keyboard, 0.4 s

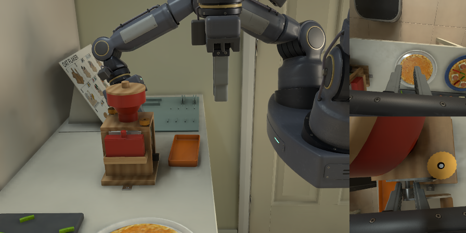R -113 353 929, 38 84 -38, -91 42 4, 20. L 68 164 562, 0 100 0, -5 0 -100, 22. Base. Camera 1304, -1 34 94, 100 4 0

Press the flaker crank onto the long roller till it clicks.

R> w2 x6
